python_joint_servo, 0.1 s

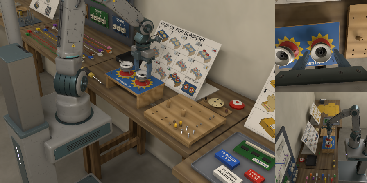R joints -34 7 -44 127 5 48 -13, 411 -50 115, 0 -1 -100, -1 -100 1, 72. Torso joints 511. Base. Camera -474 -1009 821, 56 63 -53, 75 -66 1
arm.servo_j([-0.592, 0.117, -0.766, 2.223, 0.089, 0.838, -0.222])
arm.gripper.move(0.072)
torso.move(0.511)
base.move(0.000, 0.000, 0.000)

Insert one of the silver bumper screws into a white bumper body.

arm.servo_j([-0.593, 0.112, -0.767, 2.219, 0.084, 0.845, -0.219])
